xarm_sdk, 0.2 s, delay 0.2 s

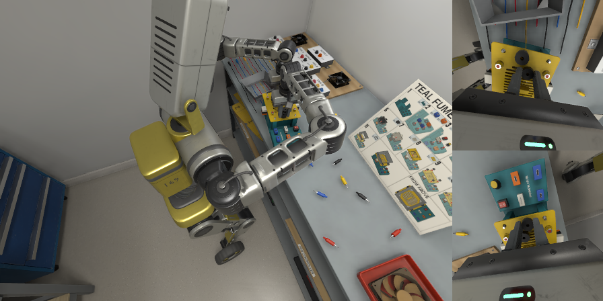R 447 45 954, 0 0 -100, -93 37 0, 23. L 508 151 954, 0 0 -100, 93 -37 0, 23. Base. Camera -1 -421 1640, 18 53 -83, 88 -47 -10
right.set_servo_cartesian([447.2, 44.7, 953.7, -179.8, -0.2, -111.9])
right.set_gripper_position(179)
left.set_servo_cartesian([507.6, 151.5, 954.1, 179.9, -0.1, 68.2])
left.set_gripper_position(181)
base.move(0.0, 0.0, 0.0)

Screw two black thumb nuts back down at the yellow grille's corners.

right.set_gripper_position(4)
left.set_servo_cartesian([511.9, 153.0, 965.3, 180.0, -0.1, 72.3])
left.set_gripper_position(0)
